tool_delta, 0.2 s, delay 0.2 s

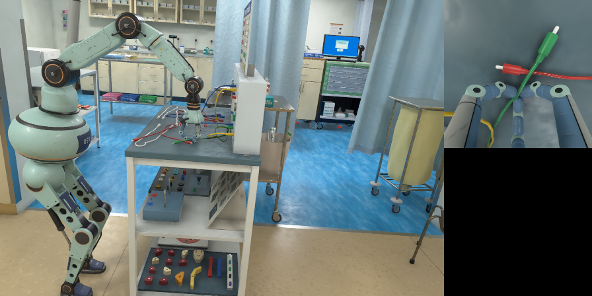R -100 476 1433, 1 100 0, -54 0 84, 6, tips 0 -11 133, 9 6 133, -10 6 133. Base. Camera 1336, 2 33 94, 100 -7 0

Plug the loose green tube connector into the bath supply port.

R501500491500500500494t500508495i491495493m509495493 B500500500
